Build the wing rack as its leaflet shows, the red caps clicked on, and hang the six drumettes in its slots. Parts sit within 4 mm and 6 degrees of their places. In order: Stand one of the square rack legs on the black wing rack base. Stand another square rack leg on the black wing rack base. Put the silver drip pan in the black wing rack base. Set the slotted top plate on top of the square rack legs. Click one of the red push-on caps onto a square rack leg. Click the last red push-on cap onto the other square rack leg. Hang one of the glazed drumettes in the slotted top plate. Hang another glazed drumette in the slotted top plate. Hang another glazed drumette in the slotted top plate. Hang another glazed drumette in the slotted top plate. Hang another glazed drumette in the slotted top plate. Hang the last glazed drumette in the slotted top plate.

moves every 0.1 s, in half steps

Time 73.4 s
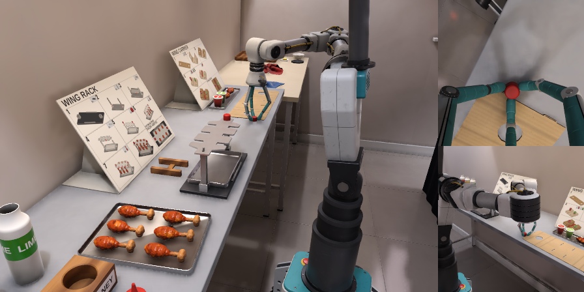C524 R540629606500600500404500529021t500484700i517510700m487507700e626554636

Rt500515495i482489493m514492494
Rt500518493i477486490m519489491
R501488496t500516494i478485491m519490492
R500470494t500515495
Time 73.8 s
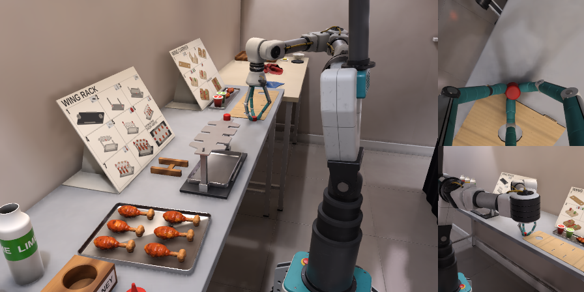C524 R540629605500600500404500529017t500487698i515511699m488506698e626554636

R488448466t500512496i483486493m515493494
R472428423t500510498i486488495m512495496e443450500
R458420377t500510497i485487494e404428499
R447414349e379408491
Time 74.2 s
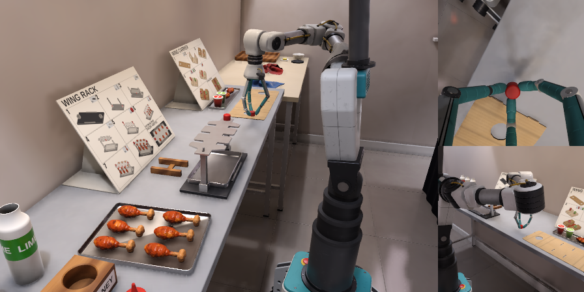C524 R535619594500600500404500529018t500486699i516510699m489507699e619547636

R445416337e366400478
R443416333t500512496i483488493m512494495e359398464
R443416333t500513496i480487492m514492495e362394448
R445416333t500515495i478485491m516491494
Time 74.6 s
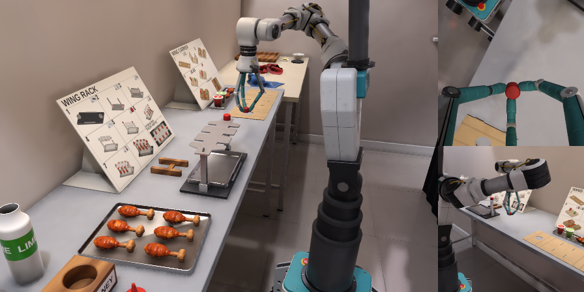C524 R526606568500600501404500529018t500486699i516510699m489507698e595530631

R445416333t500516494i477484490m517491493
R445416333i478484490
R445420333i479485491e381418399
R443428332e386424389
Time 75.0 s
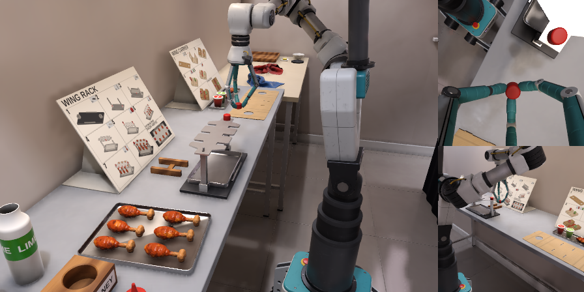C524 R517593543500600501404500529017t500487699i516510699m489507698e573515617

R441442328e389436379
R439462322e388450371
R439476320e390464362
R438484318e396476356
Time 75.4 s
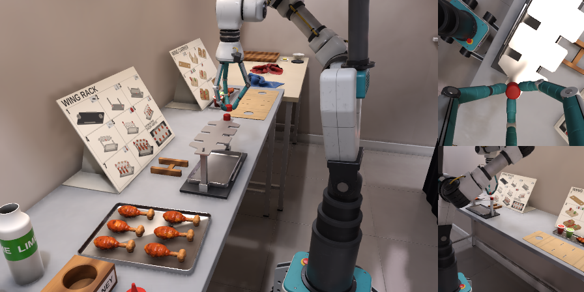C524 R507587515501600501404500529017t500487699i516510699m489507698e555505595

R439488316e404486349
R439490316t501515495m517492493e413494344
R437488316e424502340
R438488318e433510335
